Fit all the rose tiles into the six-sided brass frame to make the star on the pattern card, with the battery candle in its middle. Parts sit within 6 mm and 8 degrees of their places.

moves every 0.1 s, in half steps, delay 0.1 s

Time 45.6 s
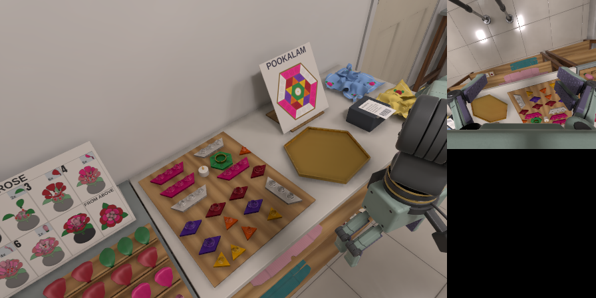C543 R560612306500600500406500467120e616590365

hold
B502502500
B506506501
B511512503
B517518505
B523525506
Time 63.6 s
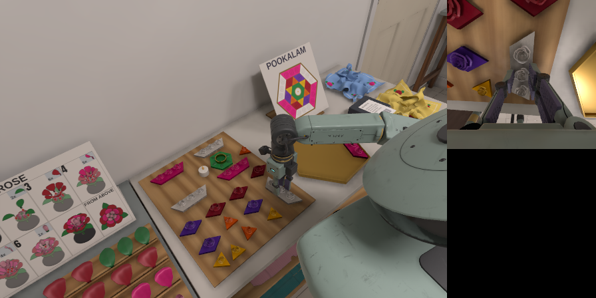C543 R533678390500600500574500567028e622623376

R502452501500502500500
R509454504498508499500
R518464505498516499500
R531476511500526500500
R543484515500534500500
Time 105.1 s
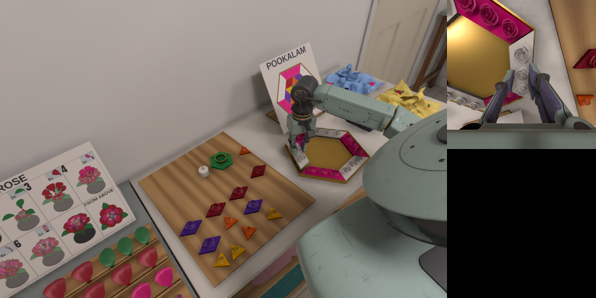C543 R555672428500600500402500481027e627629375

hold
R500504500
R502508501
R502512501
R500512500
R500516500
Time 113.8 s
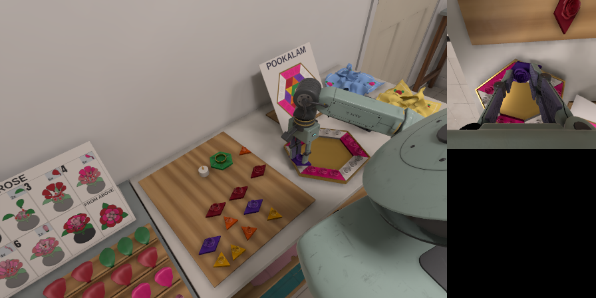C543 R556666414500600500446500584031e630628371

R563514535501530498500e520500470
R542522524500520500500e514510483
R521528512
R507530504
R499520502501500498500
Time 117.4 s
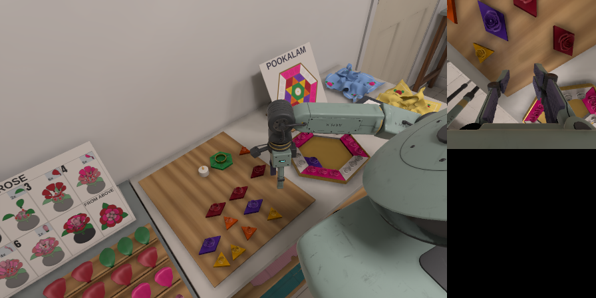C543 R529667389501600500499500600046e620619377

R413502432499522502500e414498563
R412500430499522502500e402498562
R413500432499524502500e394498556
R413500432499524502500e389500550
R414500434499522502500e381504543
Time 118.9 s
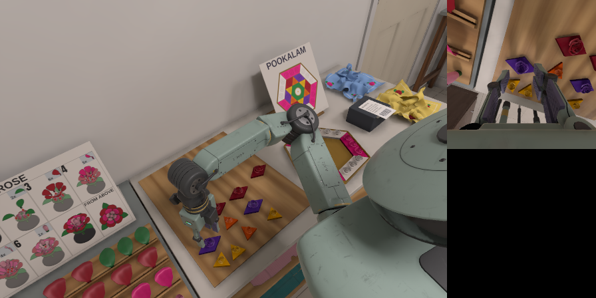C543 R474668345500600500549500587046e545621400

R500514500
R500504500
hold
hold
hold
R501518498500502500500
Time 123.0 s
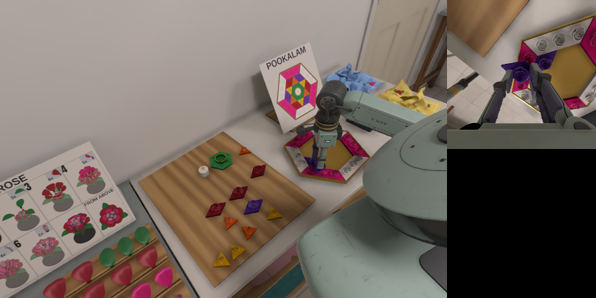C543 R570665407500600499511501599031e639628354

R595500562503488499500e510510485
R588504560501488498500e505502489
R578508553501488498500e498486489
R557514541501492498500e499492494
R539522529503494499500
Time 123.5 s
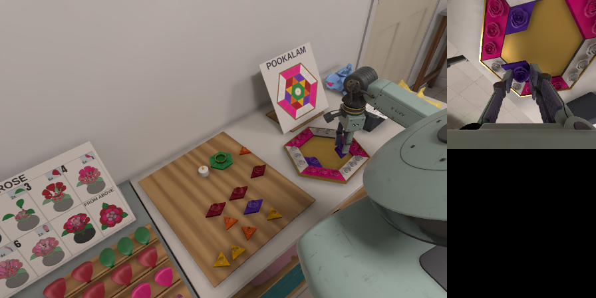C543 R594666423500600499500501600031e641628349

R520528516
R505528506
R499522502
R499512502
R500506500
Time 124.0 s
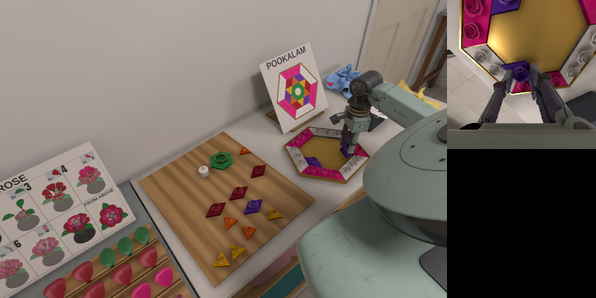C543 R599672426500600500497500600031e642630349

hold
hold
hold
R500508500500502500500
R500516500500504500500
R500522500
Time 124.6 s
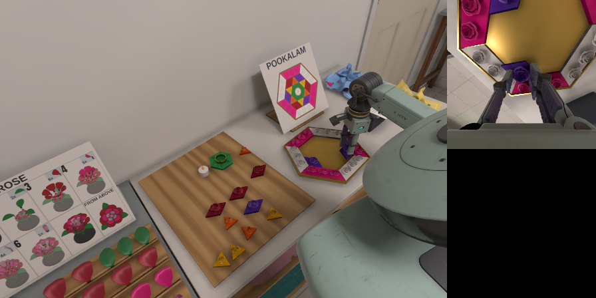C543 R599673426500600500498500600031e643631349

R500520500
R503514499
R506510499
R506506499
R503504499500500500510
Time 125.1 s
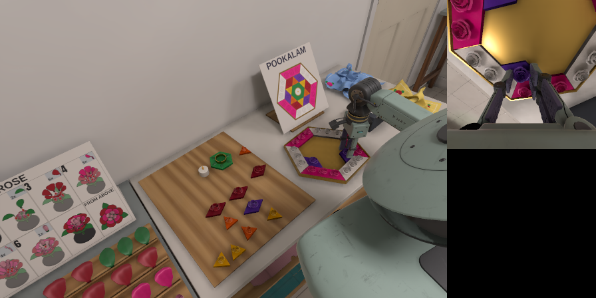C543 R600678426500600500499500600031e643633348

R500502500498500499508
hold
R500500500500500500500
hold
R500500500
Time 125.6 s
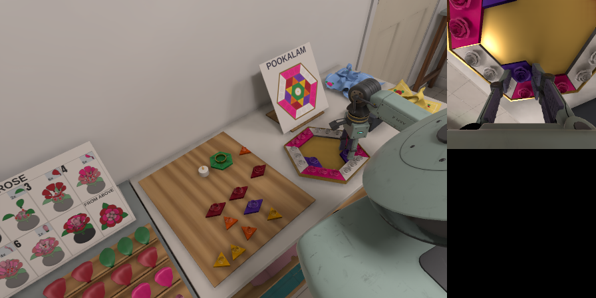C543 R600678426500600500499500600040e643633349

hold
hold
hold
R500478500
R498458499
R483448496500504500500
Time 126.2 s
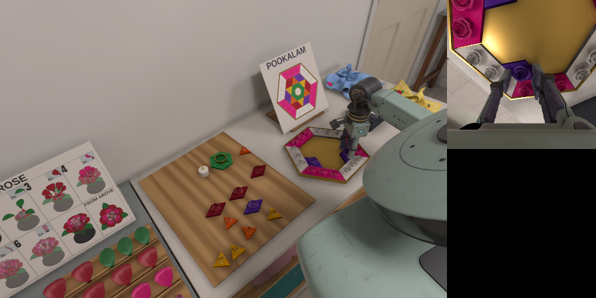C543 R600676426500600500499500600040e643633348

R463456490500506500506
R439468480500510500500
R420480472500514500500
R404492466500516500500
R400498466500516500500
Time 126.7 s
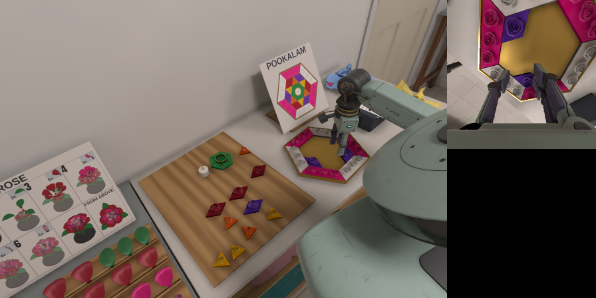C543 R586667422500600500508500600046e640626351

R395500465499516502500e477486538
R395500465499516502500e475498548
R395500465499516502500e469490549
R394500464499516502500e463494557
R395500465499516502500e460498562
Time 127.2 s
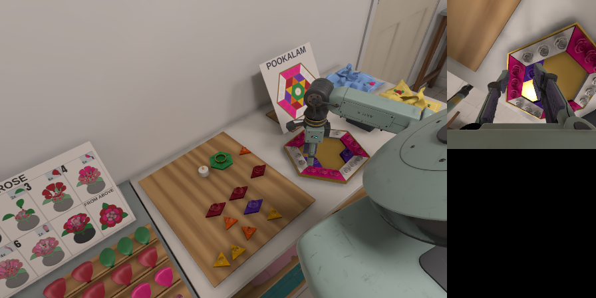C543 R559667412501600500522500597046e633621360

R395500465499514502500e453494562
R395500465500516500500e444498568
R395500463500516500500e438500569
R395500465501516503500e432510572
R395500465501516503500e423502566
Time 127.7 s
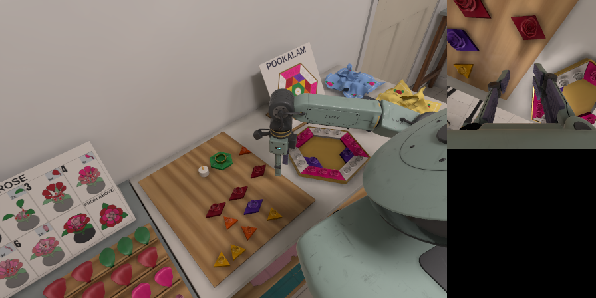C543 R532667403501600500536500593046e619620377

R394500464499516502500e412508569
R397500464500516500500e409496556
R403500468500516500500e411494546
R415500472501514503500e420504540
R437500479501512503500e438510531
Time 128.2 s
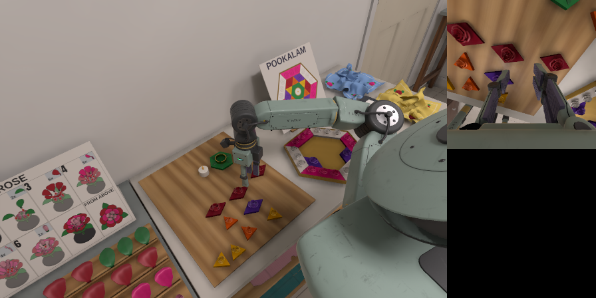C543 R506667394501600500549499587046e597619393

R457502485499508502500e460502516
R478512493
R492522497
R499522502
R500512500
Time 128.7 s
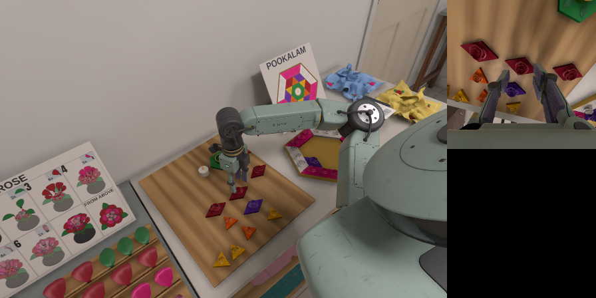C543 R498669391500600500553500585046e587621398

R500504500
hold
hold
R501518498
R501534498
R500538500
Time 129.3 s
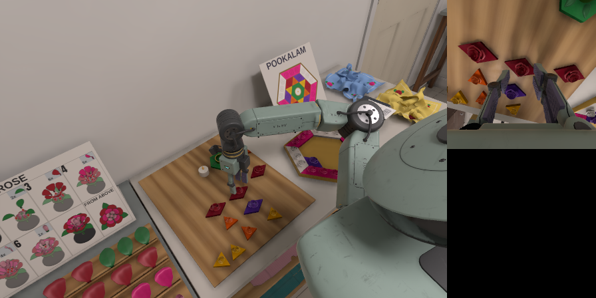C543 R498672391500600500553500585046e587622398

R500528500500500500460
R500516500502500501460
R500506500502500501460
R501502498500500500460
hold
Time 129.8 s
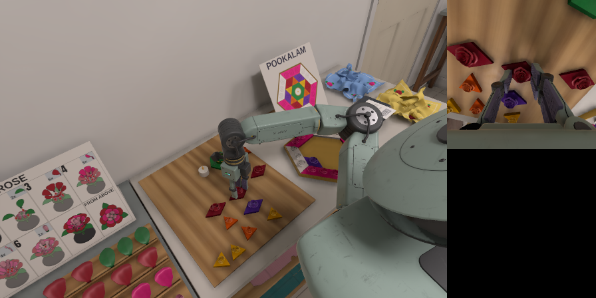C543 R498678391500600500553500585033e588624399

hold
hold
hold
hold
R500490500
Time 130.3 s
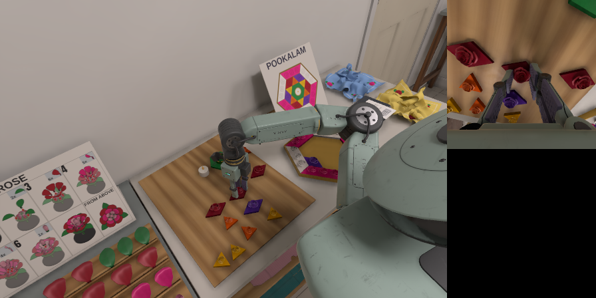C543 R498678391500600500553500585031e588624399

R500478500
R500462500
R502454501
R518454505500504500500
R538462511500508500500
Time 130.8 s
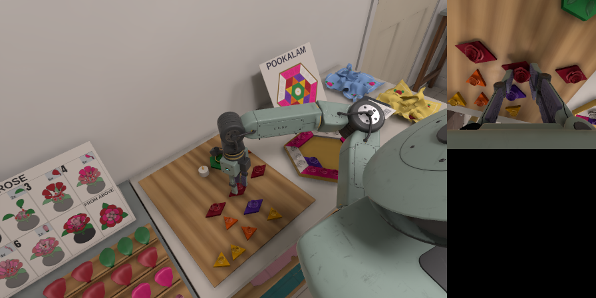C543 R498671391500600500553500585031e588621398

R565474518500512500500
R586484522500514500500
R605494527498516499500
R611498529498516499500
R615502530499516497500
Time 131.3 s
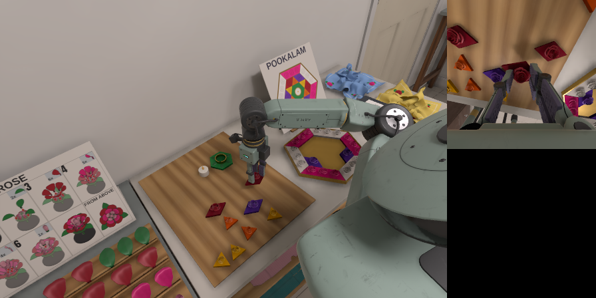C543 R516665396499600500561500579031e605622390

R615500530499516497500
R615500530499516497500
R612500530501516498500e576506421
R617502531501518498500e570500415
R613500529501516498500e557492413
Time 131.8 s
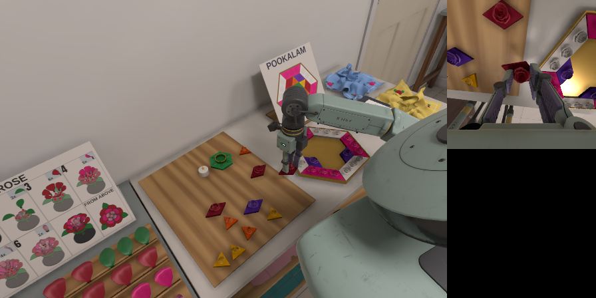C543 R545665404499600500572500569031e627628373

R612500530498516499500e547490416
R612500530498516499500e541500426
R606502529501516498500
R594508525501516498500e524502446
R570516518501512498500e513484453
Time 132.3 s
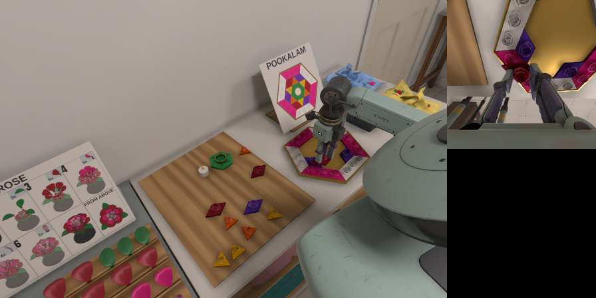C543 R575665411499600500582501558031e640629354

R547522513501508498500e508488467
R524528507501504498500
R508528503
R500522500
R500510500
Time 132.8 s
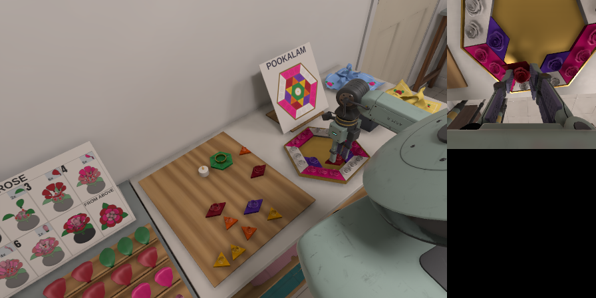C543 R586671414500600500585500552031e643628347

R500504500
hold
hold
R498510499
R498518499
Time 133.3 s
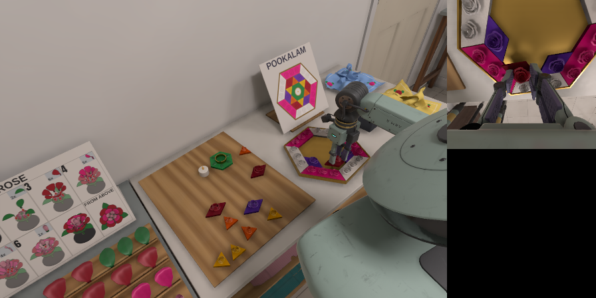C543 R586673414500600500585500552031e643629347

R500522500
R500520500
R501514498
R501510498
R501506498
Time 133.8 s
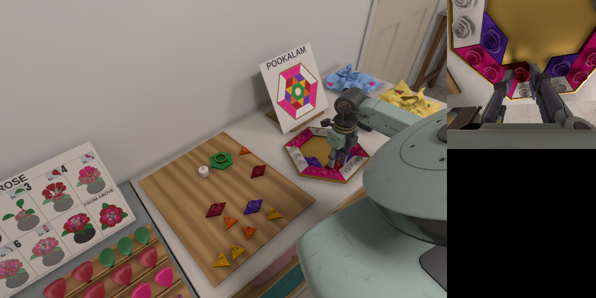C543 R586677414500600500585500552031e644631346

R501504498500500500510
R500502500500500500509
R500500500
hold
hold
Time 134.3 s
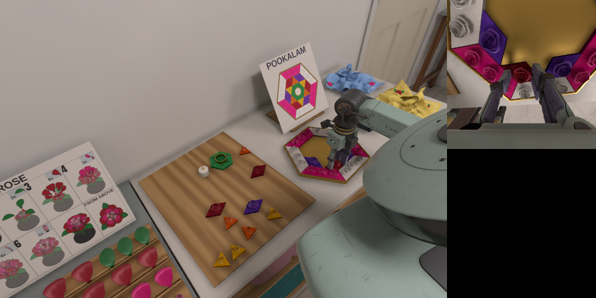C543 R586678414500600500585500552040e644632346

hold
R500480500
R497458498
R484450492500502500500
R465456484500504500506
R443470473500506500500
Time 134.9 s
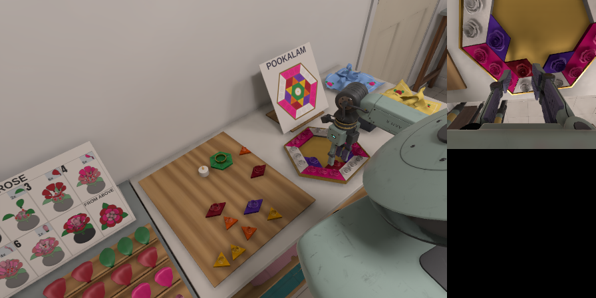C543 R584672413500600500586500552040e643628346

R424480463500506500500
R411492457500508500500
R403498454499508502500e475484541
R398500450499508502500e472496556
R400500451499508502500e467506570
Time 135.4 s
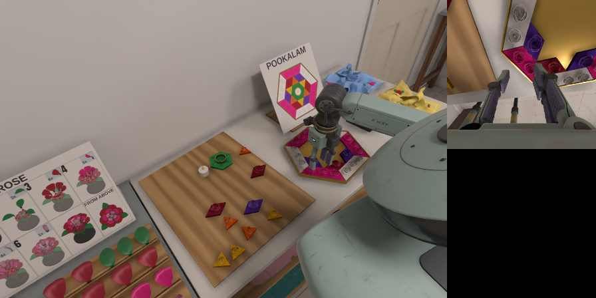C543 R565667404500600501589499546046e637621352

R400500451499508502500e459502574
R402500453499508502500e451488568
R400502451499508502500e442492574
R400500451499508502500e431502584
R400500451499508502500e422506587
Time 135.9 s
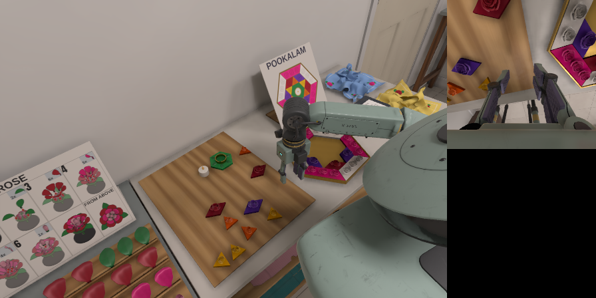C543 R539667391501600500592499540046e626619370

R402500453499508502500e411506585
R410500458499508502500e413504571
R418500461499508502500e413508564
R438500470501506503500e434502540
R459502479501504503500e454498522
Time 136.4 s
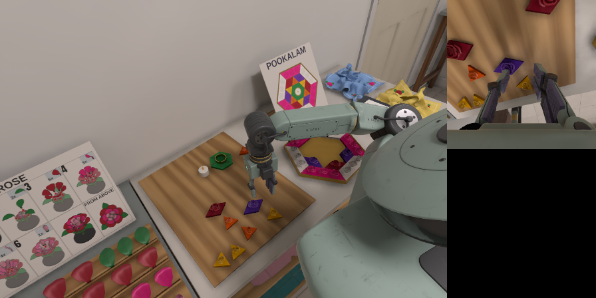C543 R515667379501600500594499533046e603620390

R480514491
R492522497
R500520500500500500500
R500512500
hold
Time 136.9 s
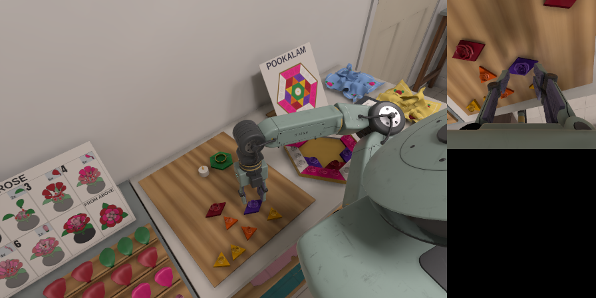C543 R509670376500600500595500531046e597620393

hold
hold
R500518500
R500536500
R500538500
